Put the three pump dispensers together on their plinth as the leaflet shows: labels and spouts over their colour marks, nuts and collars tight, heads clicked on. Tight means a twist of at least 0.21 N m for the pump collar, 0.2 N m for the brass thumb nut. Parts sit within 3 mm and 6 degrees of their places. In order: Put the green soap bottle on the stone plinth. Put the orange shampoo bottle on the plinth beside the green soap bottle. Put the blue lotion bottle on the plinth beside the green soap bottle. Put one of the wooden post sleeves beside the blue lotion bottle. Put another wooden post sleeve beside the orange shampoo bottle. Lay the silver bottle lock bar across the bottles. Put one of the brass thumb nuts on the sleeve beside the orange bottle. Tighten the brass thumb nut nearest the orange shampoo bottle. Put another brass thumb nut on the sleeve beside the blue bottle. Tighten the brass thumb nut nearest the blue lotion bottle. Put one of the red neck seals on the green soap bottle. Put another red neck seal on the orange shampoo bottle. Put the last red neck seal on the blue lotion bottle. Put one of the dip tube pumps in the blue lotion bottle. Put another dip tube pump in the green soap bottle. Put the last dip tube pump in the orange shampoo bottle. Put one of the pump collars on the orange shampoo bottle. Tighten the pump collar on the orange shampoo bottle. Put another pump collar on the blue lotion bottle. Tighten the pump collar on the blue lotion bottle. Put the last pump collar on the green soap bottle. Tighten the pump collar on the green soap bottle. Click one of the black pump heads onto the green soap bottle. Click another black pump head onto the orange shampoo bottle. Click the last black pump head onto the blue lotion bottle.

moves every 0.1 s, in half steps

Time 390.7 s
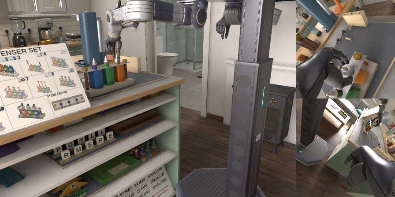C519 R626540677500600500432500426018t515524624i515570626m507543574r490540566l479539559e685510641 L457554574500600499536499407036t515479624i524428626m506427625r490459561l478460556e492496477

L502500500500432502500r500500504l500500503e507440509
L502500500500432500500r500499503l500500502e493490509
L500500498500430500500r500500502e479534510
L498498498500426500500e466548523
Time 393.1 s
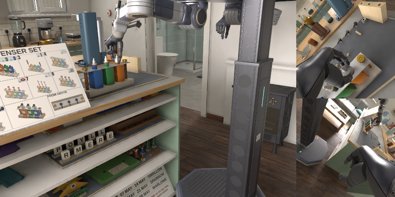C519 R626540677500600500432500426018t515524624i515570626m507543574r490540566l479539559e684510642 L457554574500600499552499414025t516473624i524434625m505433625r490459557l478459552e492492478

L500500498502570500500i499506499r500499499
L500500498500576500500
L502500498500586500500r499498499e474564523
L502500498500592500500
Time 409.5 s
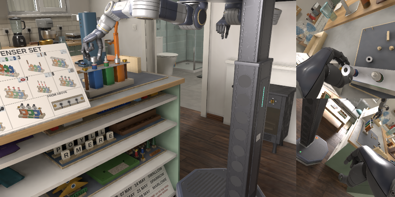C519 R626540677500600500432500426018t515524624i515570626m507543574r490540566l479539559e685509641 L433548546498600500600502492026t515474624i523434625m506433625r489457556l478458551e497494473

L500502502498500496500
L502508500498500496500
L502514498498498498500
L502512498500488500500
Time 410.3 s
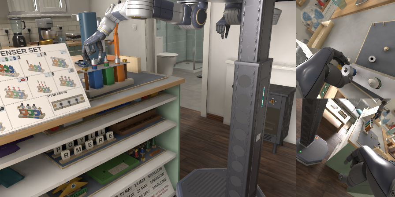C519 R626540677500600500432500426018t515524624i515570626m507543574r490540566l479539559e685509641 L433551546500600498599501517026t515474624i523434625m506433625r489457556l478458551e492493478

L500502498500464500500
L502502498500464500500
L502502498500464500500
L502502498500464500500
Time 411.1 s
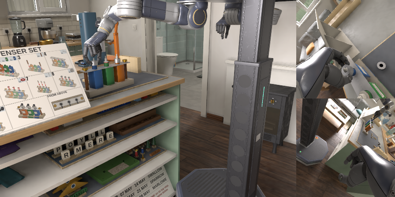C519 R626540677500600500432500426018t515524624i515570626m507543574r490540566l479539559e685509641 L433552546500600498576501565026t515474624i523434625m506433625r489457556l478458551e482493491

L502502500500466500500e481500534
L502502498500470498500
L500500498500478500500
L502500498500488500500
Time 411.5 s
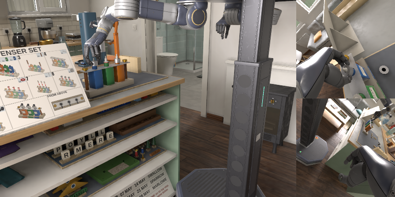C519 R626540677500600500432500426018t515524624i515570626m507543574r490540566l479539559e685509641 L433553546501600499561500579026t514474624i523434625m506433625r489457556l478458551e479494496

L502500498
hold
Lt503486496i499505499m500508497
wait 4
Lt504487497
hold
hold
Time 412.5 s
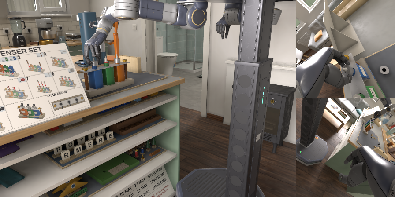C519 R626540677500600500432500426018t515524624i515570626m507543574r490540566l479539559e685509641 L433553546501600499561500579026t514474624i523434625m506433625r489457556l478458551e479494496

L502502500500544500500t504485497i499506499
L502502500500588500500m500509497e543492428
L504502498502606498500t502485496m500508497e560494412
L504502498502608498500t500486496i499508498
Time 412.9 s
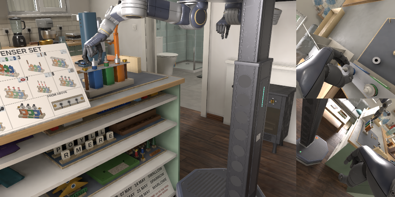C519 R627540677500600500432500426018t515524624i515570626m507543574r490540566l479539559e685509641 L433553546501600498596499529026t518474624i523433625m506433625r489457556l478458551e487492484

L504502500502602500500e567516423
L504504500502596500500e562508438
L502502500502590500500e552510453
L502502498502584502500t498485496
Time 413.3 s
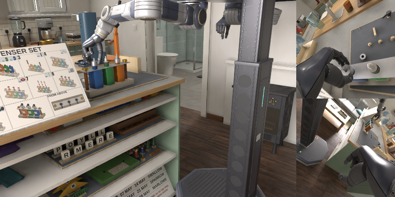C519 R626540677500600500432500426018t515524624i515570626m507543574r490540566l479539559e685509642 L433553546500600498592499461026t517474624i523434625m506434625r489457556l478458551e499495471

L502502498502578502500
L502502496502578500500
L502502496502580498500e496546498
L502502498500582500500e483538512
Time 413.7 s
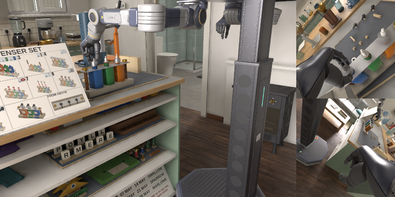C519 R626540677500600500432500426018t515524624i515570626m507543574r490540566l479539559e685509642 L433553546499600499555499416026t516474624i523434625m506433625r489457556l478458551e502504468

L502502498500590500500
L504502498502596498500e454536541
L502502498502602498500
L502502496500606500500e431506573
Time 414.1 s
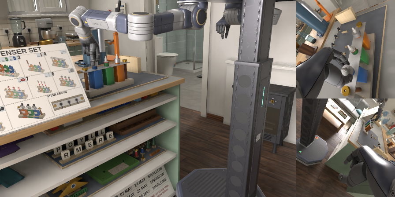C519 R626540677500600500432500426018t515524624i515570626m507543574r490540566l479539559e685509642 L433553546498600500495500400026t516474624i523434625m506433625r489457556l478458551e492511477

L502502498500608500500
L502502498500604498500e435480593
L502500498500586498500
L502500498500568500500
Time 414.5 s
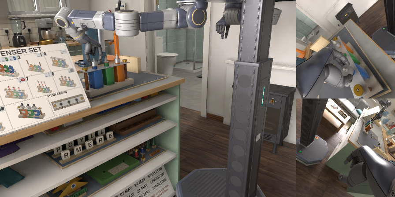C519 R626540678500600500432500426018t515524624i515570626m507543574r490540566l479539559e685509641 L433553546499600502425500433026t516474624i523434625m506433625r489457556l478458551e479508494

L502500498498558500500t498485496i500507499
Re500500500 L502500498498550500500e479464552
L502500498498530500500
hold
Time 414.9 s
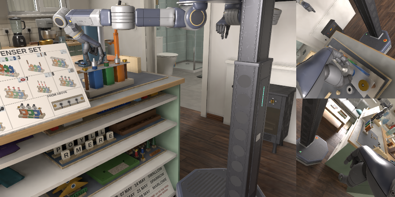C519 R626540677500600500432500426018t515524624i515570626m507543574r490540566l479539559e685509641 L433553546499600502409500458026t515474624i524434626m506433625r489457556l478458551e475503504

hold
Lt500486496i499506498m500507498
Lt500493498i499503499m500503499
Lt501500500i500499500m500499500
Lt500501500i500498500m500498500
L502500498500494500500t500502500i500497500m500497500
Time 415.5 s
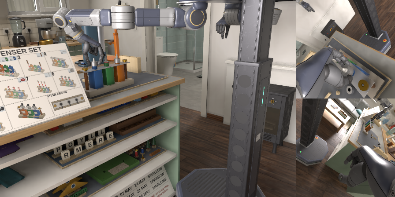C519 R626540677500600500432500426018t515524624i515570626m507543574r490540566l479539559e685509641 L433553545499600501409500458029t515476624i524433626m506432625r489457556l478458551e475503504

L502500498500468500500t500503500i500496500m500496500e511502471
L502500498502440498500t500504500i500496500
Re500500500 L502498498502428498500t500502500i500496500r500500501l500500501e532508435
L502500498500426500500i500497500r500500503l501502503
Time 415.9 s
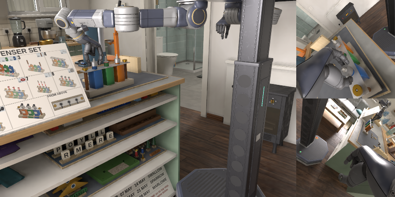C519 R626540677500600500432500426018t515524624i515570626m507543574r490540566l479539559e685509641 L433554545500600501436500423036t514479624i524428625m506428625r489457557l478458552e479505494

L500498498500426500500r500501503l500501503e541504430
L500498500502426500500r500502506l501502505
L502498500502426500500r500501504l500501503e548500437
L502498500502426500500m500499500r500500504
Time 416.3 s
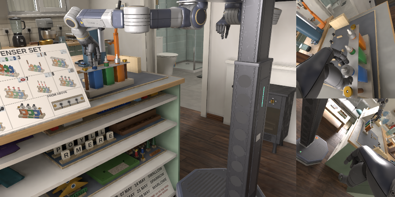C519 R626540677500600500432500426018t515524624i515570626m507543574r490540566l479539559e685509641 L433554546500600501487501401037t514479624i524427625m506428625r490459562l478461556e489505480

L502498498500426500500r500500502l500500502e551482449
L502498498500426500500r500500502l501500502
L502498498500426500500r500500502e545458466
L502500500502426500500r500500502l501500502
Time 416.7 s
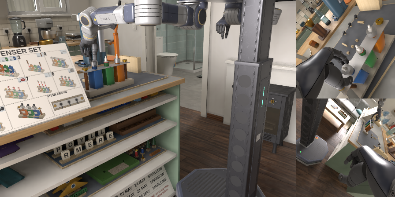C519 R626540677500600500432500426018t515524624i515570626m507543574r490540566l479539559e685509641 L433554545500600500541500409038t514479624i524427625m506427625r490459565l479461558e499499471

L502498500502428500500e527426493
L502498500500430500500r500501501e516434502
L502498498500432500500e507462505
L500498500502432500500e498490504
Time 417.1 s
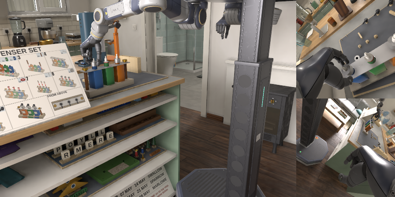C519 R626540678500600500432500426018t515524624i515570626m507543574r490540566l479539559e685509642 L433553545500600500581500441038t514479624i524427625m506427625r490460566l479461560e503487470

L500500498502430500500e487506509
L500498500500428500500e473514517
L500496500500424500500e462508528
L500498498500424500500
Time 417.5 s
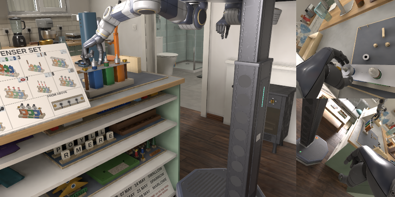C519 R626540677500600500432500426018t515524624i515570626m507543574r490540566l479539559e685509642 L433553546500600501600500492038t514479624i524427625m506427625r490460566l479461560e498489473

L500498498498424500500
L500498498498424500500i500501500e447506553
L500500500500424500500t501496500i500505500m500505500e445520558
L500500500500426498500
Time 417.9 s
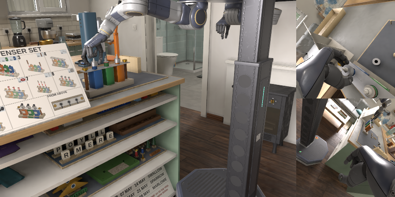C519 R626540677500600500432500426018t515524624i515570626m507543574r490540566l479539559e685509641 L433553546499600501588500547034t515478624i524429626m506429625r490460566l479461560e488490484

L502498498498444498500t500496500i500505500
Lt500497500i500504500m500504500
L502500498500494500500t500500501
Lt501488497i499506498m500505498r500500499l500500499
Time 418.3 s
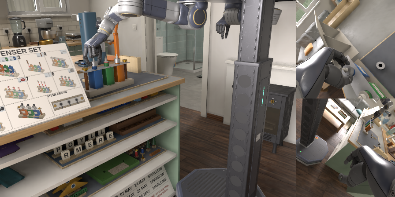C519 R626540677500600500432500426018t515524624i515570626m507543574r490540566l479539559e685509641 L433553546499600500579501562029t515477625i524433626m506433625r490460566l479461560e483491490

L502500498500526498500t503476493i498511497m500510496r500500497l500500497
L502502498500566498500t503473490i498511496m500510495l501500497e537500448
L502500498500590500500t502478493i499510497m500509497r500500497
L502500498500598500500t500480494i499512497m500510497r500500497l501499498e563514426
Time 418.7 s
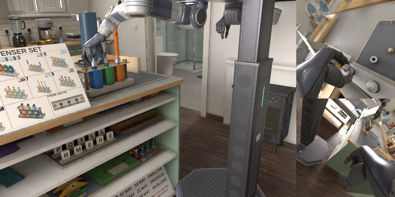C519 R626540677500600500432500426018t515524624i515570626m507543574r490540566l479539559e685509641 L433553546500600499599500517025t516473624i524433625m506434625r490460563l479461557e490491480

L502500498502594500500t500482495i499512497m500510497l501500498
L500502498502586500500i498511497m500509497r500500497l500500498e550494457
L500502500502580500500t499485496i499508498m500507498r500499497l500500498e540472474
L502500498502574500500t499487496i499507498m500505498l500500498e526496481
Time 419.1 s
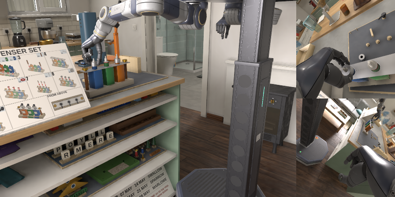C519 R626540677500600500432500426018t515524624i515570626m507543574r490540566l479539559e685509642 L433553546500600499589500455025t516474624i524434625m506434625r490459559l479460554e501490471

L500500498502574500500t499488497i499506499m500505499r500499497l500499498
L500500498502576500500t499489498m500504499l500499498
L500500498502578500500t499488497m500505498r500499498e490568499
L502502498500582500500m500505498l500499499
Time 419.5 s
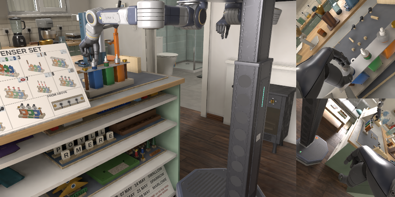C519 R626540677500600500432500426018t515524624i515570626m507543574r490540566l479539559e685509642 L433553546500600500551500414026t516474624i524434626m506434625r490459557l478459552e501502469

L502502498500590500500t499489497i499506498r500499499l500499499
L502502500500596500500e444534550
L500500500500598500500
L500500498500600502500t499487497r500499499e435502573
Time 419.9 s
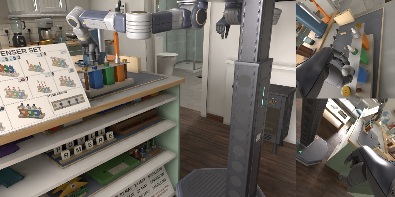C519 R626540677500600500432500426018t515524624i515570626m507543574r490540566l479539559e685509641 L433553546500600501483501402026t515475624i524434625m506434625r490458556l478458551e491510478

L502500498500600500500t499485496i499507498
L502500498498596500500m500506498e438482590
L502500500498562500500t500485496
L502498500498524500500
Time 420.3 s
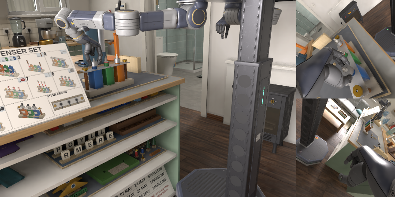C519 R626540678500600500432500426018t515524624i515570626m507543574r490540566l479539559e685509641 L433554546501600501433501425025t515474624i524434625m506434625r490457556l478458551e479508494

hold
hold
hold
hold
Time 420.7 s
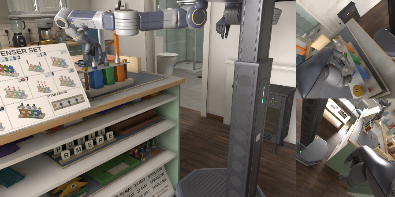C519 R626540677500600500432500426018t515524624i515570626m507543574r490540566l479539559e685509641 L433554546501600500433501426025t515474624i524434625m506434625r490457556l478458551e479508495

Lt500492498i500504499m500503499
L500500498500492502500t500499500i500501500m500501500
L500500498500456502500t500501500i500499500m500499500
L502500498498416500500t500502500i500497500m500497500e547510425
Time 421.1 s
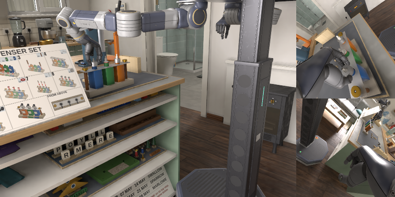C519 R626540678500600500432500426018t515524624i515570626m507543574r490540566l479539559e685509641 L433554546500600500451500413028t514476624i524433625m506433625r490457556l478458551e481509491

L502500496500396500500t501503500i500496500m500496500
L502498496502394500500i500497500e570496417
L502496498502394502500i500497500m500497500r500500501l500500501
L502498500500398502500t500501500r500502504l501502504e561464444
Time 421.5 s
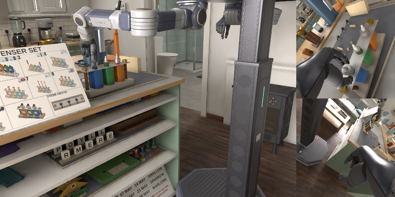C519 R626540677500600500432500426018t515524624i515570626m507543574r490540566l479539559e685509641 L433554545500600499527499404035t515478624i524429625m506429625r490457556l478458551e495508474

L502498502502408502500i500498500m500498500r500501503l500501503e545434466
L502498500502418502500r500502506l501502505
L502500498500422500500r500501504l500500503
L502498498500426500500l500500503e505434510
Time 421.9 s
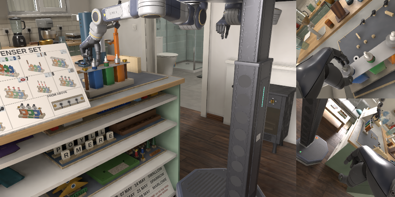C519 R626540677500600500432500426018t515524624i515570626m507543574r490540566l479539559e685509642 L433554546500600499578499437037t515479624i524428625m506427625r490460562l478460556e502493469

L502498500502430500500r500500502l500500502e495476509
L502500500502430500500r500500502e481518510
L500500498500420502500e464550518
L500498498498408502500r500500502l501500501e447544535
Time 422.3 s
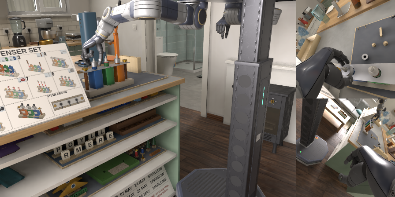C519 R626540677500600500432500426018t515524624i515570626m507543574r490540566l479539559e685509642 L433554546500600500599500489037t515479624i524428625m506427625r490460564l478460558e498494472

L500498498500400500500
L500498500500394500500t500498500i499502500m500502500l501501501
L500496498498392500500t500496500i499505500m500504500e430492589
L502498498498396498500t500496500m500504500
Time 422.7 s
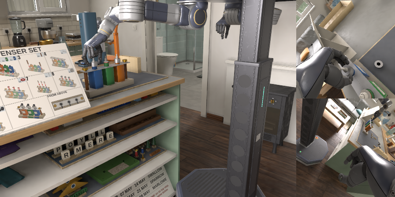C519 R626540678500600500432500426018t515524624i515570626m507543574r490540566l479539559e685509642 L432553546499600501578500562032t515477624i523431625m506430625r490460566l479461559e484496487

L504498498498428498500t500496500i500505500m500504500
L504500498498470498500t500498500i500501500m501500500
Lt501487497i500506498m500506498r500500499l500499499
L502500498500502500500t503475492i499511497m500511496r500500497l500500498
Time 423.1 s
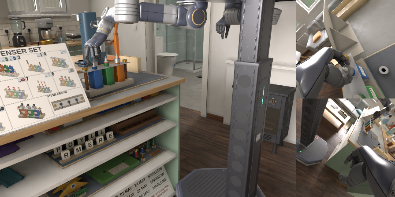C519 R626540677500600500432500426018t515524624i515570626m507543574r490540566l479539559e685509641 L433553546500600500562500578027t515474624i524433625m506432625r490460565l479461559e480497495

L502500498500532500500t503472490i498513496m499513495l500500497e514488479
L500500498500572498500t503474491i498513496m499513495r500500497l501500497
L502500498500592498500t502477493m500512496r500500497e553498421
L502500498502598500500t502478493i499512497m500511496l501499498e562504418
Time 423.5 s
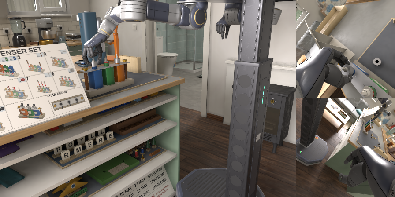C519 R626540677500600500432500426018t515524624i515570626m507543574r490540566l479539559e685509641 L433553546500600499593500536025t516473624i524434625m506433625r491460561l480461556e486496485

L502500498502600500500t501480494i499511497m500510497r500500497l500500498
L502502498502598500500t501482495i499509498m500508497l500500498e564520434
L500500500502592500500t500484496i498508498m500507498r499500497l500500498e554512451
L500500500502584500500t500486496i498507498r499499498l500499498e539510468
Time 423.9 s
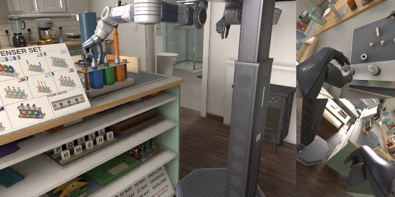C519 R626540677500600500432500426018t515524624i515570626m507543574r490540566l479539559e685509641 L433554546501600499594499467025t516474624i524434625m506433625r490460558l479460553e499498471

L500500498502580500500t500487496i499506498m500506498
L500500498502578500500t500487497m501505499r500499499l500499499
L500500498502578500500t500486496m501506498r500499499l500499499
L500500498502586500500t500483495i499508498m500507497r500499499
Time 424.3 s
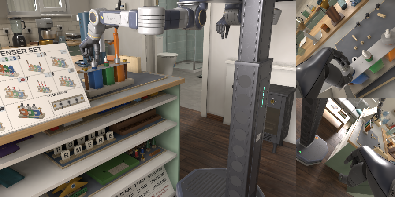C519 R626540677500600500432500426018t515524624i515570626m507543574r490540566l479539559e685509642 L433554546501600500560499420026t516474624i524434625m506433625r490459557l478459552e501506469

L502500498502594500500r500499499l500499499
L502500500500598502500m500508497r500499499
L502500500500598502500t501482495i498509498r500498499e443512556
L502500500500598500500
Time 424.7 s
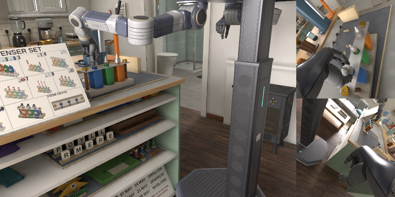C519 R626540677500600500432500426018t515524624i515570626m507543574r490540566l479539559e685509642 L433554546500600500492500400025t516473624i524434625m506433625r490457556l478458551e492515477

L502500498500596500500
L502500498500566500500e455488557
L502498500498528500500
hold
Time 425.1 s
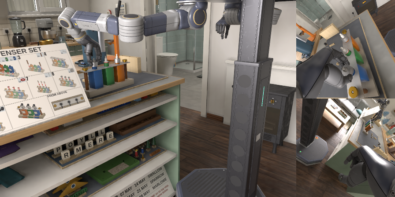C519 R626540677500600500432500426018t515524624i515570626m507543574r490540566l479539559e685509641 L433554546500600501454501411025t516473624i523434625m506433625r490457556l478458551e483513488

L502500498t500483496
hold
Lt500486496i499507498m500506498
Lt500494498i500503499m500503499
L502500500500496500500t500501500i500499500m500499500
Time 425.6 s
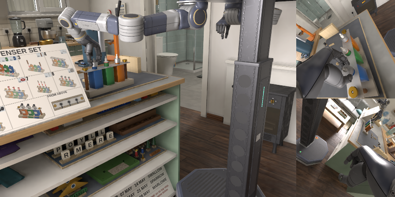C519 R626540677500600500432500426018t515524624i515570626m507543574r490540566l479539559e685509641 L433554546500600500454500411026t516474624i523434625m506433625r490457556l478458551e483513488

L502500498500464500500t500502500i500498500m500498500
L502500496500424500500t500502500i500496500m500497500e550512437
L502500496500400502500t500502500i500496500m500496500
L502498498500396502500e566492431
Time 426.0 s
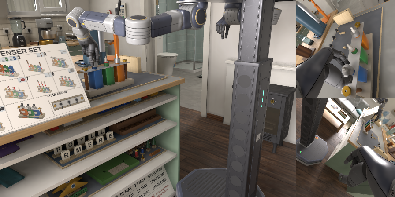C519 R626540677500600500432500426018t515524624i515570626m507543574r490540566l479539559e685509641 L433554546500600499501499400032t516477624i524430625m506430625r490457556l478458551e492515478

L502496500502402502500i500498500r500501501l500501501
L502498500502408502500t500501500r500501502
L502500500500412500500t500501500i500499500r500502506l501502505e530452473
L502498500500418500500i500499500r500501504l501501504
